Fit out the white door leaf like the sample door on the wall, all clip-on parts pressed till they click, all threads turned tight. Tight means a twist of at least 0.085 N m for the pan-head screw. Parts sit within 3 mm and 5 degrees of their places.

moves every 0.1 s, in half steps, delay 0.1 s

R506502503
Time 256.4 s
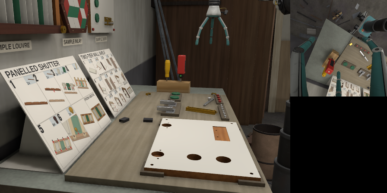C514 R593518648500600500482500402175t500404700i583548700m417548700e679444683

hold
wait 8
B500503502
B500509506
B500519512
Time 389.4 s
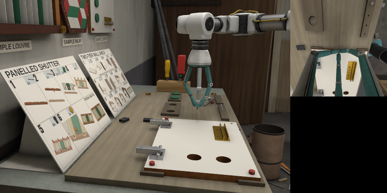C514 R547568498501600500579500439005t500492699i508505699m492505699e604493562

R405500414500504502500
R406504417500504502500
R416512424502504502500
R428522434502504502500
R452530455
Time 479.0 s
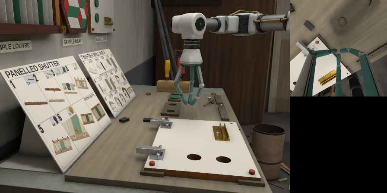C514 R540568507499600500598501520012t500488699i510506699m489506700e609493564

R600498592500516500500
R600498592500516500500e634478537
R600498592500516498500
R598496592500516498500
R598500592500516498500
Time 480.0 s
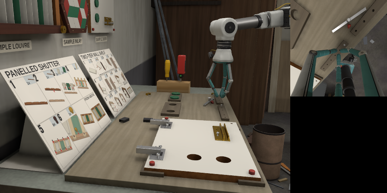C514 R581570547499600500600501496012t500488699i510506699m489506700e666484575

R516536514
hold
hold
hold
hold
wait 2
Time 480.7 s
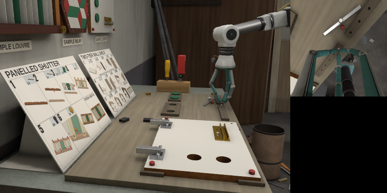C514 R586577551500600500600500493012t500488699i510506699m489506700e670483574

R499498496
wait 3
R500498498
hold
hold
R500502500
R499506504
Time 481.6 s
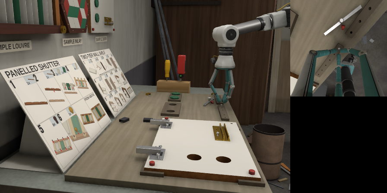C514 R586577551500600500600500493012t500488699i510506699m489506700e669483574

R499508506
R499510506
R499510506
R500510502
R500510500
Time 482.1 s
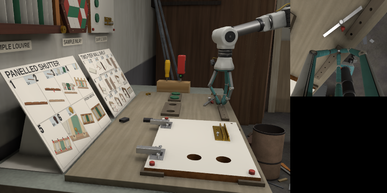C514 R585580553500600500600500493012t500488699i510506699m489506700e669483574

R500512498
R500510498
hold
hold
R502498498
hold
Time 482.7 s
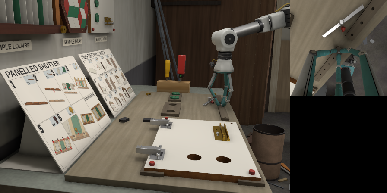C514 R585582553500600500600500493012t500488699i510506699m489506699e668483574

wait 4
Rt500504500i497498500m504498500
Rt500505500
Rt500500499i497498500m504498500
Rt500499499i496498500m501500500
Rt500505498i496497498m505497498
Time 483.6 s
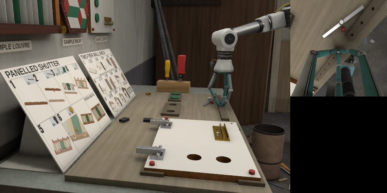C514 R585582553500600500600500493007t500489700i508505699m492505700e668483574

hold
R500498498
hold
hold
R500490498t500503500i496498499
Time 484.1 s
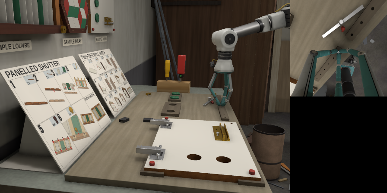C514 R585582553500600500600500493005t500490699i507505699m493504699e668483574

R500480498
R501464496500502500500
R499452490
R490442466
R482438439500502500500
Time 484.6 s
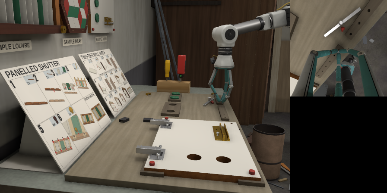C514 R585576552500600500600500492002t500492699i506504699m494503699e669482574

R473450405500504500500t500503499i498498499m503499499e445510507
R467466388t500501500i500500501m500500501e424516508
R474484412t500504501i498499501m503499501
R486492452500502500500i497498501
Rt500501499i499499499m502499499
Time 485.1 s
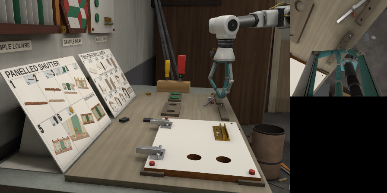C514 R579568534500600500600500490000t500494700i506504700m495503700e658483575

Rt500505497i493496497m507496497
Rt500506498
Rm507496498
R502492498t500503499i496497498m505497498
R502486498t500497499i501500499m499500499
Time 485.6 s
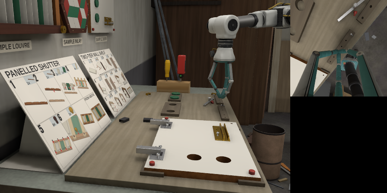C514 R579568533500600500599500489000t500495700i505503700m495503700e657484575

R505488507500502500500t500492500i506503500m494503500
R511498520500506500500t500492500i507504500m492504500
R521512541500512500500
R530524559500518500500m497502500
R533534565500520500500
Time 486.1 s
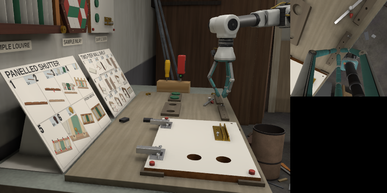C514 R581568538500600500599500485015t500486699i512507699m488507700e660483575

R532538563500520500500e549500495
R524538546502516500500
R514534530502512500500
R508524513
hold
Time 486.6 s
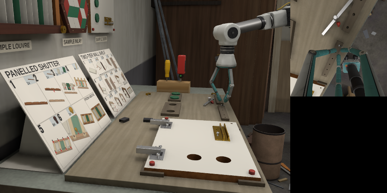C514 R586576549500600500596500473016t500485699i513507699m487507700e669482574

hold
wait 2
R500500500
R497502504500498500500
R497504508
R497506510500496500500
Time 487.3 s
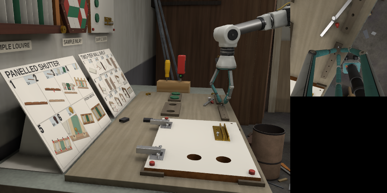C514 R587577550500600500596500472016t500485699i513507699m487507700e669482574

R499506510500496500500
R499506508500496500500
R499506508500496500500
R497508504
R500510502
